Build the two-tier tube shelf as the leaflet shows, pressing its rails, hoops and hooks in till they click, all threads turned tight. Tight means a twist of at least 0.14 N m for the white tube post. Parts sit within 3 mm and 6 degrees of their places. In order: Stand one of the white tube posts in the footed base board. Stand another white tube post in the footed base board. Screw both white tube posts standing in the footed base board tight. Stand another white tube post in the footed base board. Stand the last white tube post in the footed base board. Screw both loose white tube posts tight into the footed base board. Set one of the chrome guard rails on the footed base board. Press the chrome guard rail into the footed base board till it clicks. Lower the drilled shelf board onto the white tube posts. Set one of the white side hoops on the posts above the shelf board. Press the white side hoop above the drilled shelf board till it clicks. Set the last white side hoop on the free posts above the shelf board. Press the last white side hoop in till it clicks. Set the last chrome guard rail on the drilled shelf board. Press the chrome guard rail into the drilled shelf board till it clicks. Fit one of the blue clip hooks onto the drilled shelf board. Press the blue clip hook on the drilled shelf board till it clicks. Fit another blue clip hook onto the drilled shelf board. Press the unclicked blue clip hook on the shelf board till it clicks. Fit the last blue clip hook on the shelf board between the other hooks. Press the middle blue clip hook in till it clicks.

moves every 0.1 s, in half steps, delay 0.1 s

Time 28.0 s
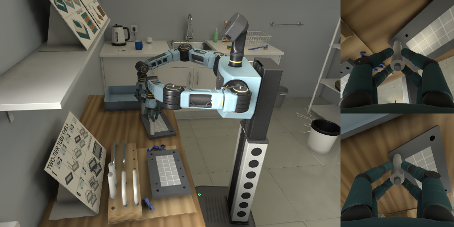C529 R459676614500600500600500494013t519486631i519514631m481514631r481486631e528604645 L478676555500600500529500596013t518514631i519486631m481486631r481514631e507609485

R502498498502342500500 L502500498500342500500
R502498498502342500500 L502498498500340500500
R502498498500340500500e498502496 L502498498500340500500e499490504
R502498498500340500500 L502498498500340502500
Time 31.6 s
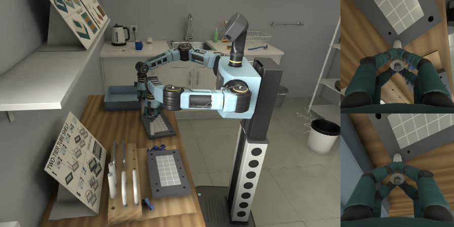C529 R459677614500600501468501405000t519495630i519505631m481505631r481495631e527603644 L478677555500600500585500447000t519504630i519494631m481495631r481505630e507610485

R502498498500584500500t499491501i500510500m500509500r500490500 L502498498500586500500t500511501i500492500m500490501r500509501
Lm500491501
R502498500500512500500i500508501 Li500493501
Rt500498501 L504500498
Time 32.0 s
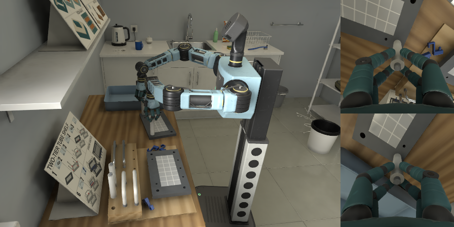C529 R458677614500600501436501423011t518487630i519513631m481513631r481487631e527603644 L478676555500600500560500420011t519514631i519487631m481487631r481513631e507610485

Ri500501500
R504498498m500501500
R504498498500492500500 L502498498500492500500
R504498498500450500500e495496495 L502498498500450500500
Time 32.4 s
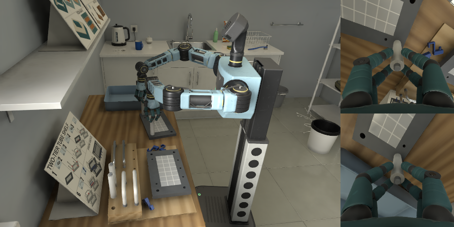C529 R459677615500600500436500423013t518486631i519515631m481514631r481485631e527603644 L478677555500600500560500420013t519514631i519485631m481486631r481514631e507610485

R504498498500402500500 L502498498500402500500
R502498498500364500500 L504500498500364500500
R504500498500348500500 L504500498502348500500e499494504
R502500498500342500500 L502500498502342502500
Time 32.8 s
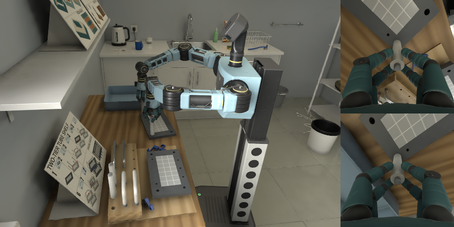C529 R459677614500600500494500400012t518486631i519514631m481514631r481485631e527603644 L478677555500600500596500471013t519514631i519485631m481486631r481514631e507610485

R502498498500342500500 L502498498500340502500
R502498498502342500500 L501498496500340500500
R504498498502342500500 L504498498500342500500
R504498498500340500500 L502498498500342500500
